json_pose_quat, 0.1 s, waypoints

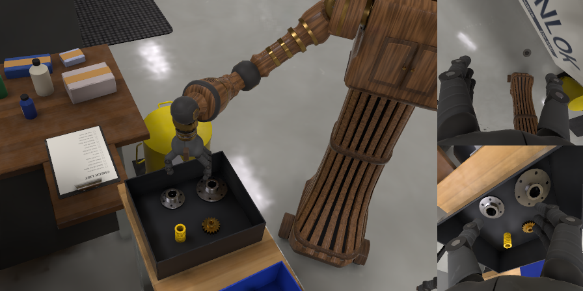R 569 -528 127, 4 8 -100, -34 94 6, 91, tips 0 -58 145, 23 50 147, 0 50 147, -23 50 147. L 699 237 138, 0 0 -100, 0 -100 0, 126, tips 0 76 145, 23 -74 147, 0 -74 147, -23 -74 147. Camera 1328 -206 1125, -65 -20 -73, -35 93 5
{"right": {"position": [0.569, -0.528, 0.127], "rotation": [0.026, -0.174, 0.984, 0.035], "gripper": 0.091, "thumb": [0.000, -0.058, 0.145], "index": [0.023, 0.050, 0.147], "middle": [0.000, 0.050, 0.147], "ring": [-0.023, 0.050, 0.147]}, "left": {"position": [0.699, 0.237, 0.138], "rotation": [0.000, -1.000, 0.000, 0.000], "gripper": 0.126, "thumb": [0.000, 0.076, 0.145], "index": [0.023, -0.074, 0.147], "middle": [0.000, -0.074, 0.147], "ring": [-0.023, -0.074, 0.147]}}

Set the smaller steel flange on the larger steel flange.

{"right": {"position": [0.591, -0.550, 0.100], "rotation": [0.027, -0.174, 0.984, 0.032], "gripper": 0.068, "thumb": [0.000, -0.047, 0.144], "index": [0.023, 0.038, 0.147], "middle": [0.000, 0.038, 0.147], "ring": [-0.023, 0.038, 0.147]}}
